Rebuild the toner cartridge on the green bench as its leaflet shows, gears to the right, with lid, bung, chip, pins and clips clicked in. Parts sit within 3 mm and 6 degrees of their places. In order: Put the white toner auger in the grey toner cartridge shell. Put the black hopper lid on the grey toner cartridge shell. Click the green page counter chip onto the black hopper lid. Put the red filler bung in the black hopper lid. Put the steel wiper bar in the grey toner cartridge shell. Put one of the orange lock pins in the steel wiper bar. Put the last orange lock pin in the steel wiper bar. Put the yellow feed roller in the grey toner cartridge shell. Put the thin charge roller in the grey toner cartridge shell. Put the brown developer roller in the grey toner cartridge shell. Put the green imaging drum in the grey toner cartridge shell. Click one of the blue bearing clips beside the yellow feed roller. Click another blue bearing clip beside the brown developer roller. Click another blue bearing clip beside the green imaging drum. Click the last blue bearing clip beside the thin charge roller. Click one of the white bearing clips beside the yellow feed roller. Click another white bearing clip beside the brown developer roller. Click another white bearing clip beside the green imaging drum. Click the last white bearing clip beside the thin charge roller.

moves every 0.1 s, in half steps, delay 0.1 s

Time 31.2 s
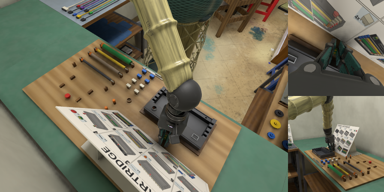C559 R525637289491597479409500540011e487513391

hold
hold
R500488500
R500472500
R502450500500496500500
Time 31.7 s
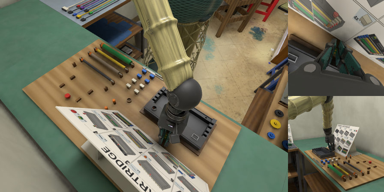C559 R524635289491597479409500540011e487512392

R504438501500488500500
R512442499500470500500e472480513
R520458499500452500500e461498509
R527480500500440500500e458516504
R529494499500434500500e456530498
